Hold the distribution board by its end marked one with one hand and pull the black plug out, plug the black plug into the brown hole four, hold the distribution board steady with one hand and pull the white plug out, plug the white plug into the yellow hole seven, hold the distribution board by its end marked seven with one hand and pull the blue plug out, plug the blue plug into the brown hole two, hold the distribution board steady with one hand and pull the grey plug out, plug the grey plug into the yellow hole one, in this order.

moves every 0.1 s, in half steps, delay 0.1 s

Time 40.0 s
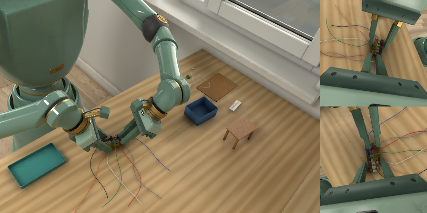C545 R480672379549585520537500407039e384644359 L491667381440577477464499593013e509621465

R481468493 L532482512
R471454490 L543470518
R464440486 L550454522
R456432483 L551440521
R453426481 L545428518
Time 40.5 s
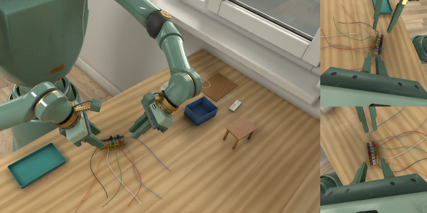C545 R473661376549585520537500407039e377636353 L501659385440577476464500593013e513614468

R453432481 L536426514
R461448487 L523440512
R475464492 L514460508
R489482496 L507480504
hold
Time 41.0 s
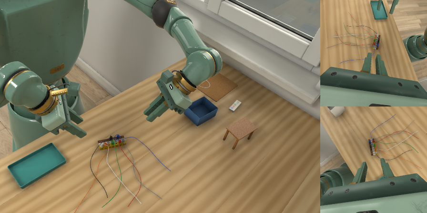C545 R464648373550585520537500407039e371628349 L508645388440577476464500593013e516607469

hold
R499500502
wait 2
L499498502
L497496501
hold
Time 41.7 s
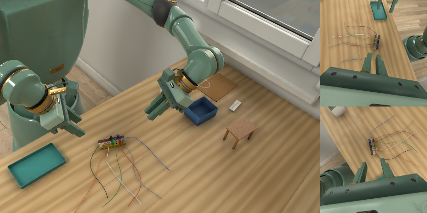C545 R464647373549585520537500407039e371628349 L508644388440577477464500593013e516606469

L499498502
hold
hold
hold
hold
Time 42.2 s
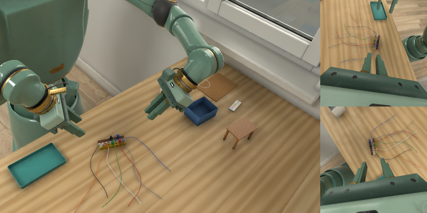C545 R464647373549585520537500407039e371628349 L508644388440577477464500593013e516606469

hold
hold
hold
hold
hold
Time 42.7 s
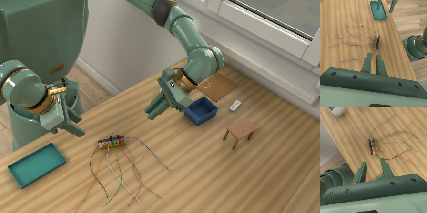C545 R464647373549585520537500407039e371628349 L508644388440577477464500593013e516606469

done
